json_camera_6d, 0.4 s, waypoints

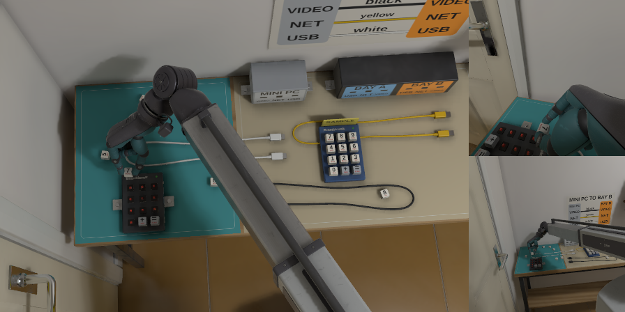R -227 29 1308, 0 81 59, -100 1 -1, 0, tips 16 34 122, 16 63 122, 7 33 75, -8 29 68, -17 30 60. Base. Camera 1340, 1 -28 -96
{"arm": {"position": [-0.227, 0.029, 1.308], "rotation": [0.009, 0.588, -0.809, -1.000, 0.006, -0.007], "gripper": 0.000, "thumb": [0.016, 0.034, 0.122], "index": [0.016, 0.063, 0.122], "middle": [0.007, 0.033, 0.075], "ring": [-0.008, 0.029, 0.068], "little": [-0.017, 0.030, 0.060]}, "base": [0.000, 0.000, 0.000]}

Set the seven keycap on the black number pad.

{"arm": {"position": [-0.232, 0.030, 1.308], "rotation": [0.038, 0.588, -0.808, -0.999, 0.042, -0.016], "gripper": 0.000, "thumb": [0.017, 0.039, 0.120], "index": [0.016, 0.058, 0.121], "middle": [0.007, 0.033, 0.076], "ring": [-0.008, 0.030, 0.067], "little": [-0.016, 0.031, 0.061]}, "base": [0.000, 0.000, 0.000]}
